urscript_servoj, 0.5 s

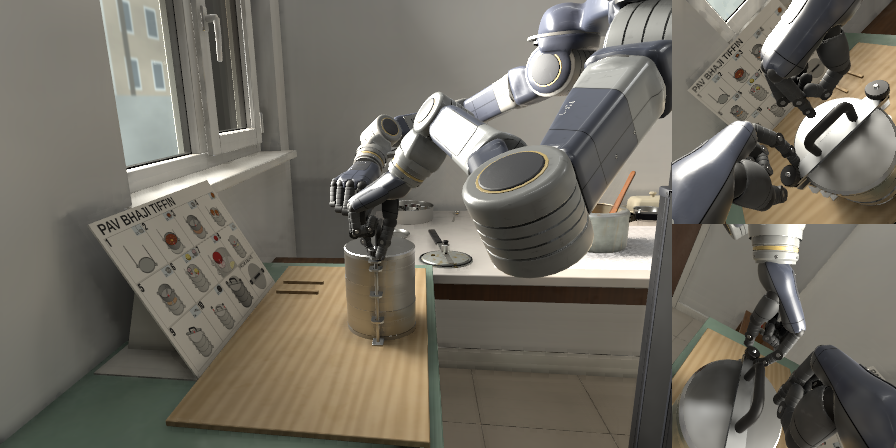R joints 45 70 -96 95 103 -37 -42, 471 -4 201, 9 32 -94, 24 91 33, 0, tips 21 44 81, 17 48 124, 6 43 74, -10 40 66, -22 39 60. L joints 43 61 -93 119 29 -84 62, 433 79 189, 1 0 -100, -98 20 -1, 4, tips -1 -33 124, 31 -61 125, 6 -44 72, -10 -41 64, -22 -40 58. Torso joints 634. Base. Camera 354 830 429, 18 -95 -25, -98 -18 -5
servoj([0.7851, 1.2217, -1.6751, 1.6543, 1.7964, -0.6429, -0.7293]) # right
rq_move(255) # right
set_thumb([0.021, 0.044, 0.081]) # right
set_index([0.017, 0.048, 0.124]) # right
set_middle([0.006, 0.043, 0.074]) # right
set_ring([-0.010, 0.040, 0.066]) # right
set_little([-0.022, 0.039, 0.060]) # right
servoj([0.7436, 1.0616, -1.6298, 2.0801, 0.5109, -1.4585, 1.0767]) # left
rq_move(243) # left
set_thumb([-0.001, -0.033, 0.124]) # left
set_index([0.031, -0.061, 0.125]) # left
set_middle([0.006, -0.044, 0.072]) # left
set_ring([-0.010, -0.041, 0.064]) # left
set_little([-0.022, -0.040, 0.058]) # left
set_torso([0.634])
set_base([0.000, 0.000, 0.0000])

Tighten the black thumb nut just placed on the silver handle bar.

set_little([-0.022, 0.039, 0.059]) # right
rq_move(217) # left
set_thumb([0.015, -0.028, 0.123]) # left
set_index([0.015, -0.066, 0.124]) # left
set_middle([0.006, -0.044, 0.071]) # left
set_base([0.000, 0.000, -0.0001])
